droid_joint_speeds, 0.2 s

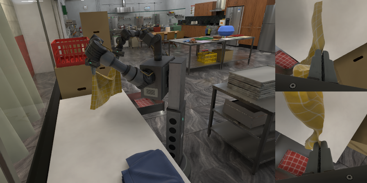R joints 136 20 -102 102 -70 31 86, 508 -85 1207, 23 21 -95, 97 2 24, 2. L joints 144 41 -115 108 -71 34 70, 502 260 1207, 24 -21 -95, 97 2 24, 2. Torso joints 705. Base. Camera -426 1295 1604, 42 -81 -40, -90 -44 -5

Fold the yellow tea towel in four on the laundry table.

[0.00, -0.03, 0.00, -0.03, 0.00, 0.00, 0.00, 0.99, 0.00, 0.02, -0.01, -0.01, 0.00, 0.00, -0.03, 0.98, 0.000, -0.153, 0.001, -0.06]
